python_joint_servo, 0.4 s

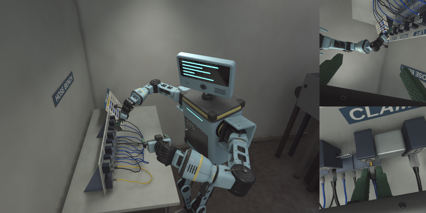R joints 101 77 -101 106 -116 60 -127, 496 -478 197, 49 -13 -86, -28 -96 -1, 14. L joints 105 52 -82 98 -26 60 -64, 435 107 451, -15 -93 -33, 99 -15 0, 110. Torso joints 509. Base. Camera 761 833 1085, -38 -78 -49, -90 44 1
right.servo_j([1.757, 1.347, -1.755, 1.842, -2.024, 1.048, -2.216])
right.gripper.move(0.014)
left.servo_j([1.824, 0.913, -1.424, 1.711, -0.446, 1.050, -1.111])
left.gripper.move(0.110)
torso.move(0.509)
base.move(0.000, 0.000, 0.000)

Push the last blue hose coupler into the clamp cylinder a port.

right.servo_j([1.748, 1.321, -1.748, 1.792, -2.044, 1.014, -2.216])
right.gripper.move(0.001)
left.servo_j([1.823, 0.907, -1.425, 1.702, -0.446, 1.052, -1.113])
